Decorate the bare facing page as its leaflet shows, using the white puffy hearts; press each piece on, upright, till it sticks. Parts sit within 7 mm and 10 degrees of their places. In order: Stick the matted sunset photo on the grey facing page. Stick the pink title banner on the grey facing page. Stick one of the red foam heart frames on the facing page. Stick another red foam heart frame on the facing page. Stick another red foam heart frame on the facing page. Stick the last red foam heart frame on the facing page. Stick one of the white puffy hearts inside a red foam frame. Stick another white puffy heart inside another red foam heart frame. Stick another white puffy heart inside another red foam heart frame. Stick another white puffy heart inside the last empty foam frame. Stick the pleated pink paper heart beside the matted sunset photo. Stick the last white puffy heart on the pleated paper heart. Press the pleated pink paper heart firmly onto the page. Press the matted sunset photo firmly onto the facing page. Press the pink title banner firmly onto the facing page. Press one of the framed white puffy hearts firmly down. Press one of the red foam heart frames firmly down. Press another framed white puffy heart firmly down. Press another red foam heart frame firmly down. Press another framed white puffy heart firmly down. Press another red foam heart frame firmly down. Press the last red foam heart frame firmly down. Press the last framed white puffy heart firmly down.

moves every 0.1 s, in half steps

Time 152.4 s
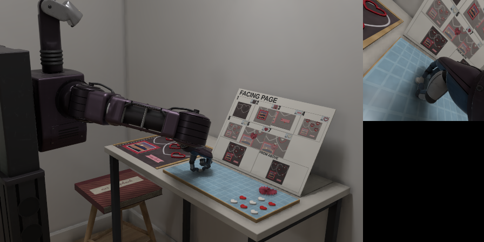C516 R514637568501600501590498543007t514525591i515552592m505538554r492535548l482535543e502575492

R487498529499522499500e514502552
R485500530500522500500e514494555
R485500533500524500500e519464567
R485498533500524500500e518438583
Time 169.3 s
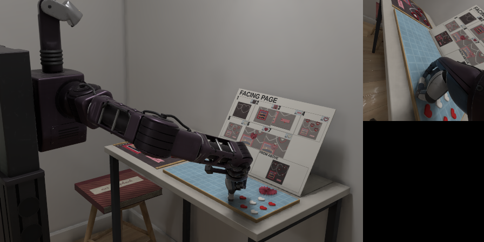C516 R534637517500600502513498599008t514524591i515553592m505538554r491535548l482535544e481569460

R487500531
R485500533
R485498533
R485498533
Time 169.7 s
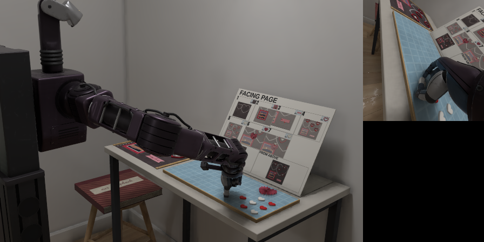C516 R531637524500600502513498599008t514524591i515553592m505538554r491535548l482535544e483568461

R485498533
R485498533
R485498533
R485500533
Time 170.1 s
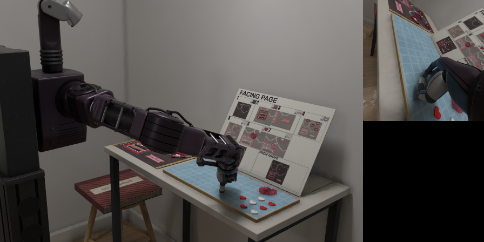C516 R528637530500600502513498599008t514524591i515553592m505538554r491535548l482535544e485568463

R485500533
R485500533500498500500
R485498533
R485498533
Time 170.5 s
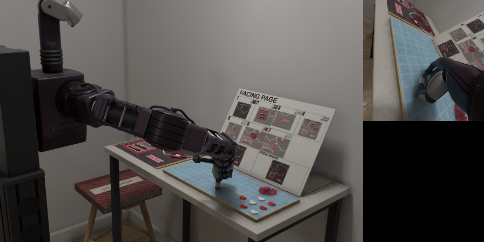C516 R526637537500600502513498599008t514524591i515553592m505538554r491535548l482535544e487567465

R485498533
R487500534
R487500534
R485500533
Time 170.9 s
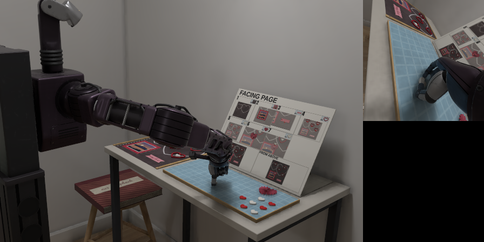C516 R523637544500600502512498599008t514524591i515553592m505538554r491535548l482535544e490566469

R487498531
R487498531
R485498533
R487500534
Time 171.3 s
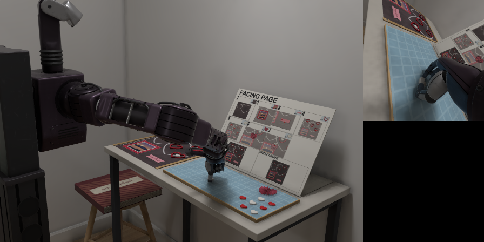C516 R521637550500600502512498599008t514524591i515553592m505538554r491535548l482535544e493566472

R487500534
R485500533
R485498533
R487498531t501504498
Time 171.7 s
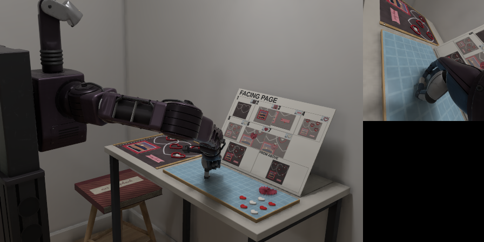C516 R518637556500600502512498599008t514524591i515553592m505538554r491535548l482535544e496565477

R488500533
R488500533
R487498534
R485498533
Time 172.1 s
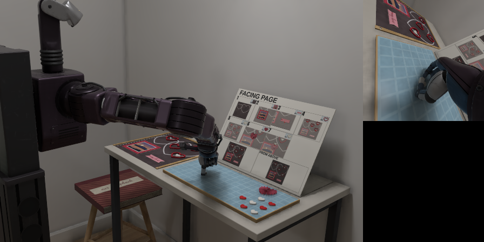C516 R516637564500600502512498599008t515524590i515553592m505538554r491535548l482535544e499565482

R485498533
R487500534
R488500533500498500500
R488500533
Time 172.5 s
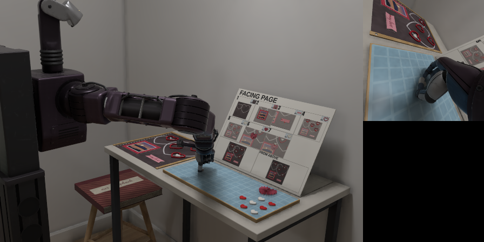C516 R514637570500600502512498599008t515524590i515553592m505538554r491535548l482535544e501564488

R488498533
R487498534
R487498534
R487500534
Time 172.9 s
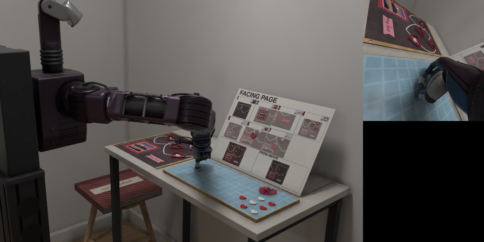C516 R512637577500600502511498599008t515524590i515553592m505538554r491535548l482535544e503564494

R487500531
R490500531
R490498531
R491500527
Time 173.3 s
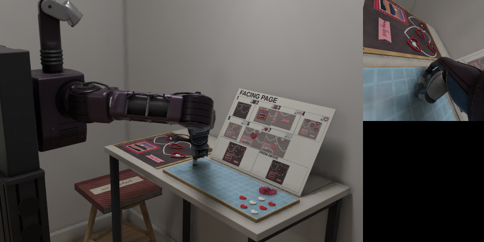C516 R509637584500600502511498599008t515524590i515553592m505538554r491535548l482535544e505565500

R489500523
R492498517
R495498511
hold
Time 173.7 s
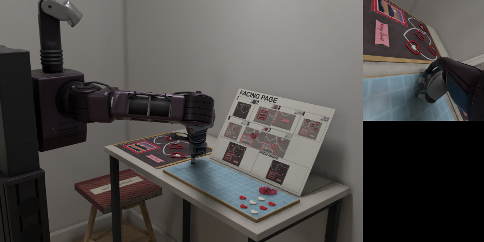C516 R508637588500600502511498599008t515524590i515553592m505538554r491535548l482535544e506565504

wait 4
R499498499
hold
R499498499
hold
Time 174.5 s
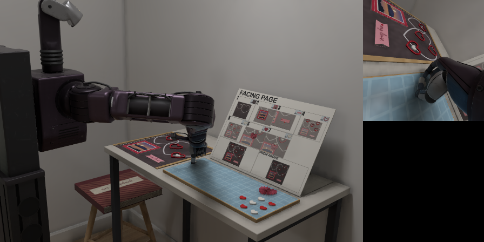C516 R508637588500600502511498599008t515524590i515553592m505538554r491535548l482535544e506565503

hold
R496498507
R495500511
R492500517
R491500521
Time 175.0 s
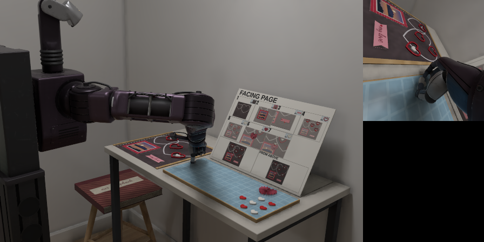C516 R508637590500600502511498599008t515524590i515553592m505538554r491535548l482535544e506565505

R491500527
R490500531
R488500533
R487500537
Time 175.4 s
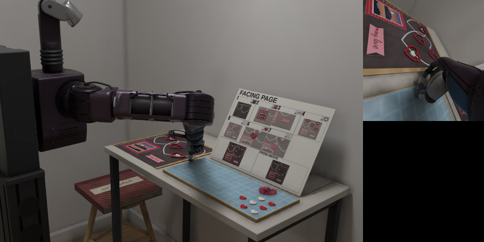C516 R506637596500600502511498599008t515524590i515553592m505538554r491535548l482535544e506566511

R487500540501498499500
R486500541
R487500540
R485500539
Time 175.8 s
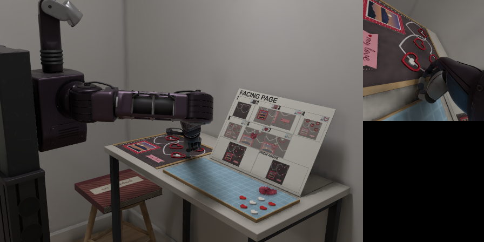C516 R504637604500600502511498599008t515524590i515553592m505538554r491535548l482535544e507567519

R487498540
R487498540
R487498540
R487500540e494498544
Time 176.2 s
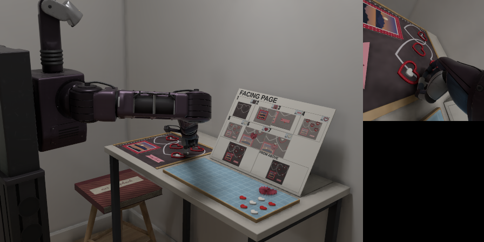C516 R501637613500600502511498599008t515524590i515553592m505538554r491535548l482535544e506568527

R485500539
R487498540
R487498540
R485498539
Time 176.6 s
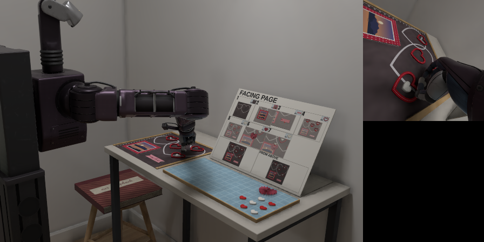C516 R499637621500600502511498599008t515524590i515553592m505538554r491535548l482535544e504568535

R485500539
R487500540
R486500541
R486498541
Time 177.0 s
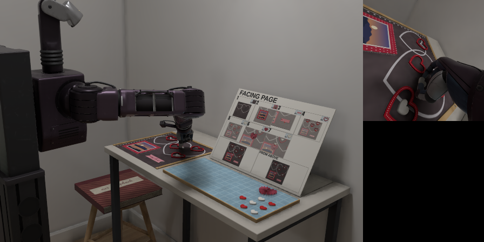C516 R497638629500600502511498599008t515524590i515553592m505538554r491535548l482535544e502570543

R485498539
R485498539
R487498540
R487498540
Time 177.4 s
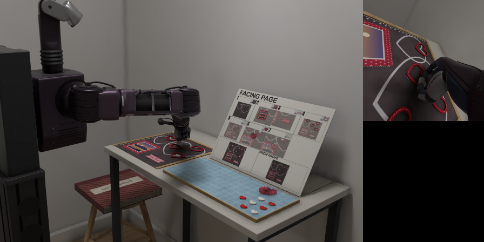C516 R494637637500600502511498599008t515524590i515553592m505538554r491535548l482535544e499571551

R487500540e478500540
R485500539
R485498539
R485500539
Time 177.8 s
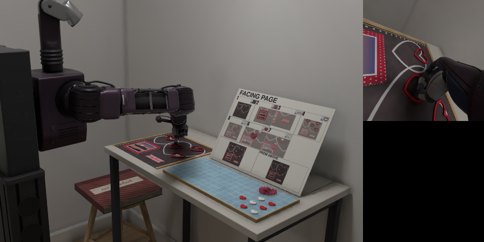C516 R492638646500600502511498599008t515524590i515553592m505538554r491535548l482535544e494571559

R486500541
R486498541
R487498540
R487500540
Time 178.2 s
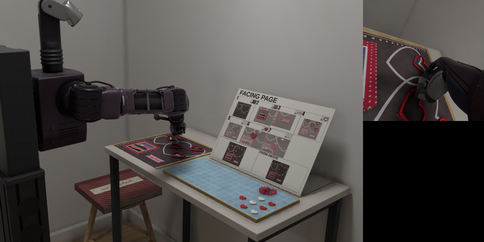C516 R490638653500600502511498599008t515524590i515553592m505538554r491535548l482535544e488574566

R487500540
R487500540
R487500537
R488500533
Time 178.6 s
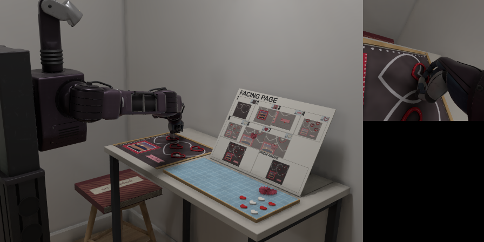C516 R487638662500600502510498599008t515524590i515553592m505538554r491535548l482535544e480577574

R489502529501498499500
R492504523
R493506519
R495508514
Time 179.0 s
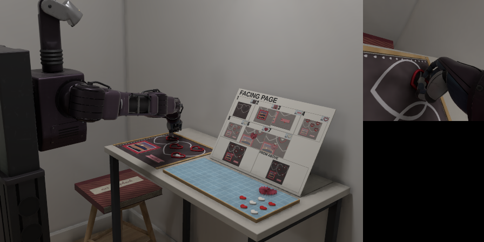C516 R486639668500600502510498600008t515524590i515553592m505538554r491535548l482535544e471580580

R496508507
R499506501
R499504499
R499504499
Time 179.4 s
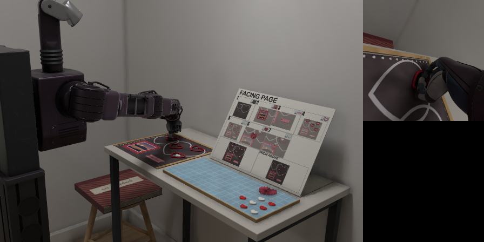C516 R485640669500600502510498600008t515524590i515553592m505538554r491535548l482535544e468582582

hold
hold
hold
Rt500502499i500498499
Rt500499500i500499500
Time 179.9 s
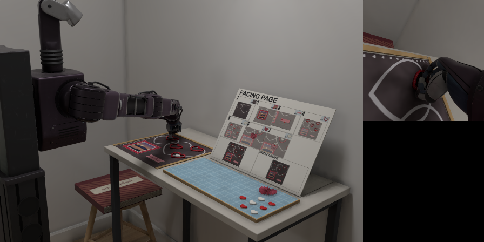C516 R485641669500600502510498600008t515524590i515553592m505538554r491535548l482535544e468582582

Rt500498500i500502500
Rt500496501i500503500
Rt500497500
hold
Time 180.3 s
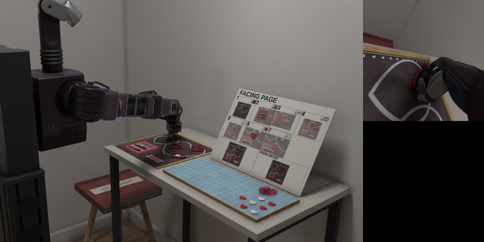C516 R485641669500600502510498600012t515522590i515555592m505538554r491535548l482535544e468582582

R499498501i500501500
R499496501t500498501
R497492500i500501500
R499488499t499500500m500499504r500500502l500498502
